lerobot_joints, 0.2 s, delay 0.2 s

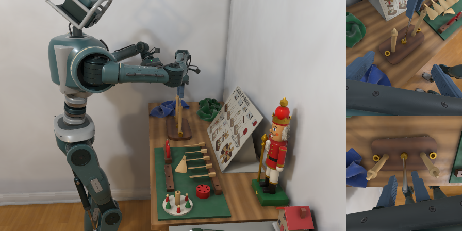R joints 83 13 -82 73 83 -92 69, 520 -21 213, -1 3 -100, -16 -99 -3, 29. L joints 43 51 -36 111 88 -74 -28, 466 153 258, 21 -64 -74, -95 -32 0, 110. Torso joints 487. Base. Camera -176 -1421 773, 39 83 -40, 91 -42 1
{"right_j1.pos": 82.5, "right_j2.pos": 12.6, "right_j3.pos": -82.4, "right_j4.pos": 73.1, "right_j5.pos": 82.9, "right_j6.pos": -92.2, "right_j7.pos": 69.0, "right_grip.pos": 27, "left_j1.pos": 43.5, "left_j2.pos": 50.8, "left_j3.pos": -35.9, "left_j4.pos": 111.1, "left_j5.pos": 88.2, "left_j6.pos": -74.4, "left_j7.pos": -27.9, "left_grip.pos": 100, "t1.pos": 487.3, "forward.pos": 0.0, "left.pos": 0.0, "turn_left.pos": 0.0}

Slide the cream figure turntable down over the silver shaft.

{"right_j1.pos": 83.0, "right_j2.pos": 12.5, "right_j3.pos": -82.2, "right_j4.pos": 73.2, "right_j5.pos": 83.1, "right_j6.pos": -92.7, "right_j7.pos": 69.1, "right_grip.pos": 33, "left_j1.pos": 43.5, "left_j2.pos": 50.8, "left_j3.pos": -35.9, "left_j4.pos": 111.1, "left_j5.pos": 88.2, "left_j6.pos": -74.4, "left_j7.pos": -27.9, "left_grip.pos": 100, "t1.pos": 487.3, "forward.pos": -0.1, "left.pos": 0.2, "turn_left.pos": 0.0}
